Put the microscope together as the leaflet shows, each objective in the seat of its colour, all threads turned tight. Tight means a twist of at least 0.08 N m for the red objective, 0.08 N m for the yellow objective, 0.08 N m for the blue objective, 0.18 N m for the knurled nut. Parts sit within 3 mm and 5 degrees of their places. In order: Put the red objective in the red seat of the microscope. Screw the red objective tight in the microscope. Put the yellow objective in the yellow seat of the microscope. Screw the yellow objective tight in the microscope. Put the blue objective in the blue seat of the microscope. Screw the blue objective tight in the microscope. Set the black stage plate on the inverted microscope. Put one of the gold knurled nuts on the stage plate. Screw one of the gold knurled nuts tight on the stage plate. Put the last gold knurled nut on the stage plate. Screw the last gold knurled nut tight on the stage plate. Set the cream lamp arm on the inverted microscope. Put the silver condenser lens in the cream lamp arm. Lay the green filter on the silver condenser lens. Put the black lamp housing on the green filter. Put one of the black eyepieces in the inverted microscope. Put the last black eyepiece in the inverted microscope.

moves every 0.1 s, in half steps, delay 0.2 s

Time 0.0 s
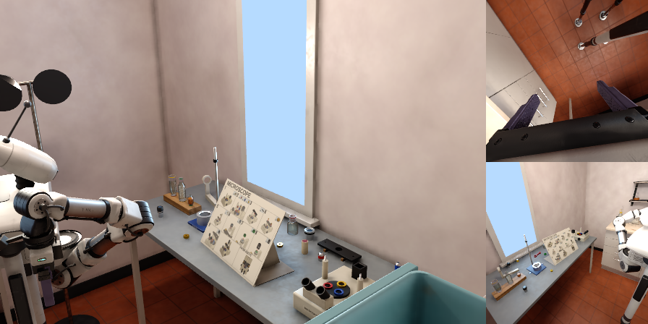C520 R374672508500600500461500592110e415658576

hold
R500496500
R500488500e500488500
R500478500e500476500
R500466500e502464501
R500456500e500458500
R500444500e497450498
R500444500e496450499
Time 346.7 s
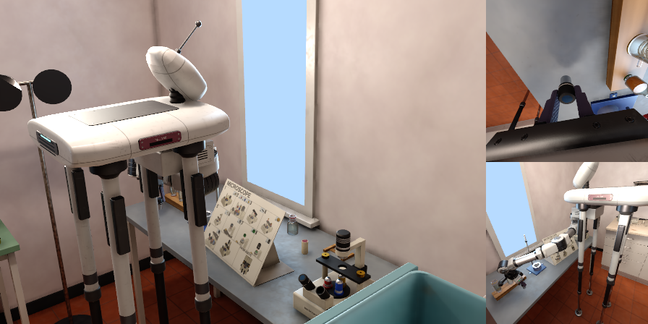C520 R392734793517596477579500561029e388662717

R545372511501514496500
R558378503503518494500
R571388490504522493500
R580396478504522493500
R590406465504522493500
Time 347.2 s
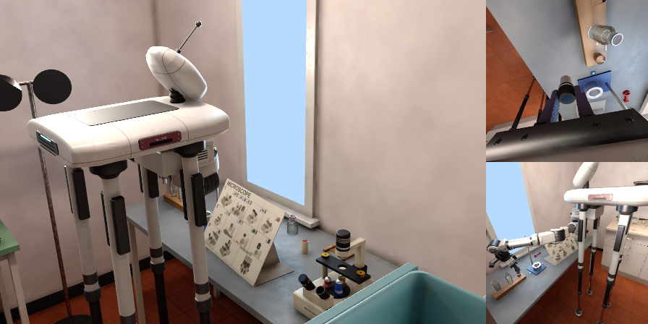C520 R402702795518596477585497552029e390646717

R598414456503522494500
R601426448503524494500
R604432442504524493500
R605440435504522493500
R606444431504522493500
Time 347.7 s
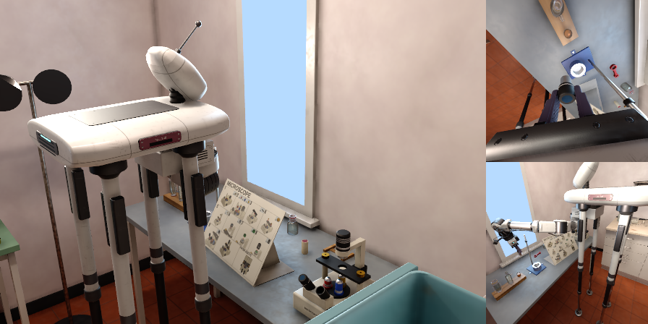C520 R426680784517596477594492534029e389635711

R608450426501522493500
R606454425501522493500
R606458422503522491500
R606460419504522493500e507498507
R605464415504524493500e509512520
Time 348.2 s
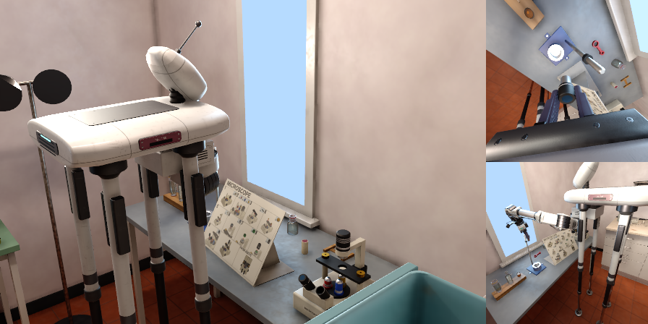C520 R454666764517596477598485513029e389628708

R605468412503524491500e516506524
R603472411503524491500e522490521
R603476408504524493500
R602480407504526493500
R599482404504526493500e542506546
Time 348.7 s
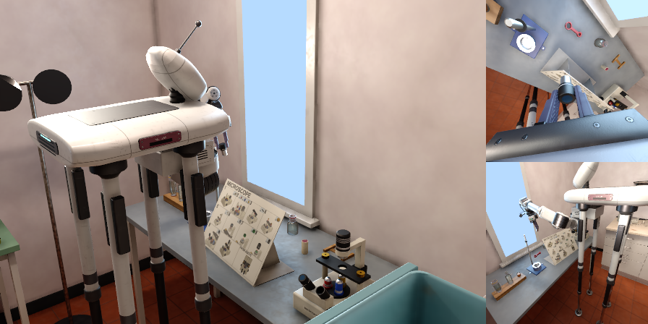C520 R477659744517596477598481494029e394626712

R596486401504526493500e549512553
R596492398506526491500
R593496395510526493500e566496550
R589500394514528491500e577502555
R585506393517528491500e593510562
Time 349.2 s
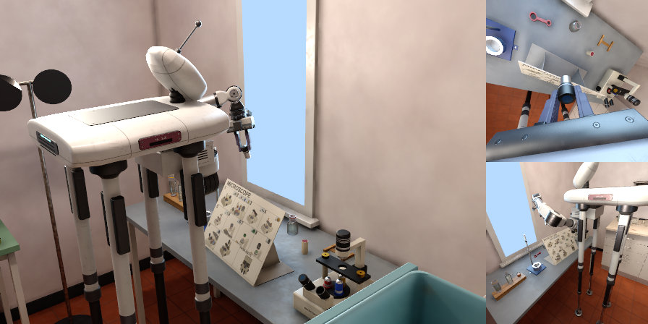C520 R501656720517596479593477471029e407625723

R580512391518528493500e611502558
R578518389520528494500e630502556
R573522387521528495500e646500547
R568528384521528495500e663500536
R561532383521530495500e676500517
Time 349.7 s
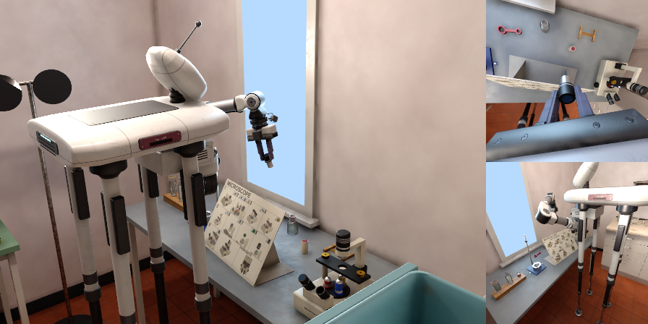C520 R521659693518598490581480446029e436625737

R553536382521530498500e685504502
R551540382521530498500e685496476
R546544381521530501500e683492455
R542548379521532501500e680496435
R536550379521528501500e671498415
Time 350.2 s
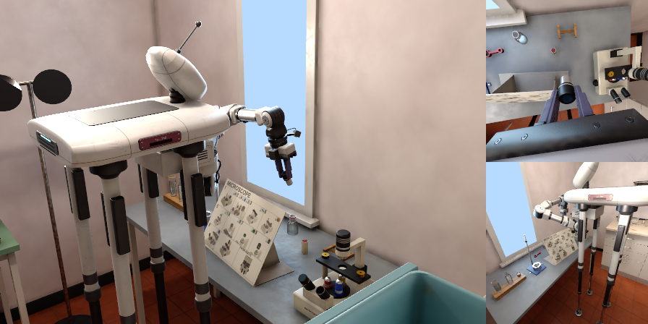C520 R536669661519598506562492422029e481624735

R532552381521524501500e660504399
R527554381518516501500e645510385
R522556379517512503500e625502371
R517556380516506501500e603492363
R512556378513504498500e586496360
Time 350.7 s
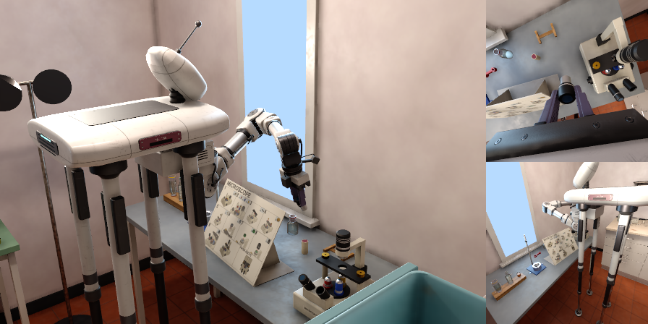C520 R544682631519596519547508412029e520625709

R510558378507504498500
R505560377504504501500
R502560377
R497560377500502500500
R494562380
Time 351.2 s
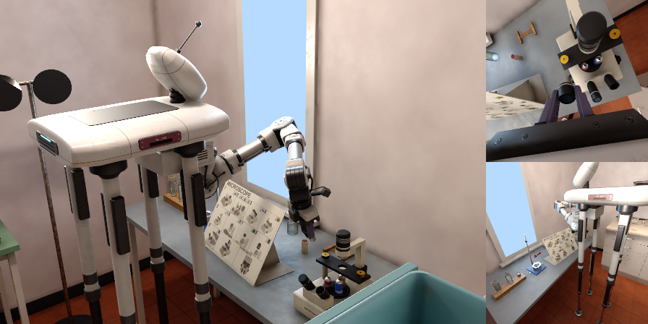C520 R546695603520594526545515412029e538628674

R491564388
R496560410499502501500
R500552434
R504538465
R504524484499500499500
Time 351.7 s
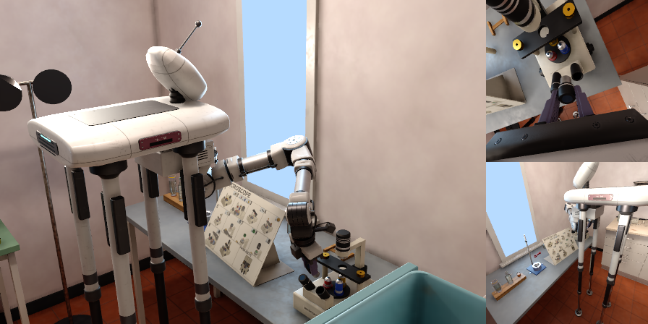C520 R545710577520594526544516411029e542637648

R503510497
hold
hold
hold
R501502501
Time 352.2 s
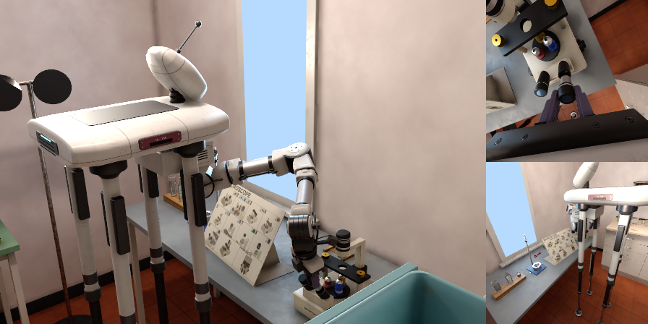C520 R545715573520595526544515411029e543639646

R503504503
R504510504
R507512507
R509516508
R509518508
R509520508
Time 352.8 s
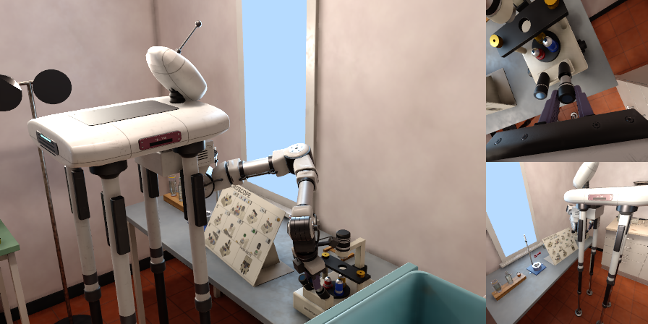C520 R547718575520595526544515411029e543640647

R510520510
R513520510
R513522510
R510518507
R509512506
